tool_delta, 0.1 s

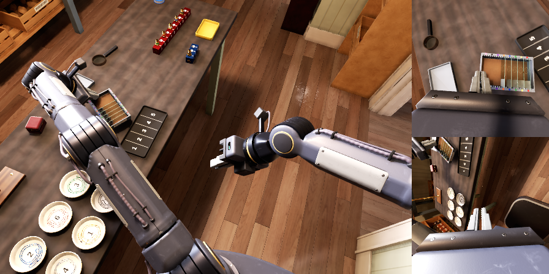R 72 615 293, -56 82 12, 83 56 3, 5. L -338 760 611, 30 84 46, 64 18 -75, 2. Camera 833, 6 86 52, 100 -7 0

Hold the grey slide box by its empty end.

R501481520498499481502 L511534487483502506498
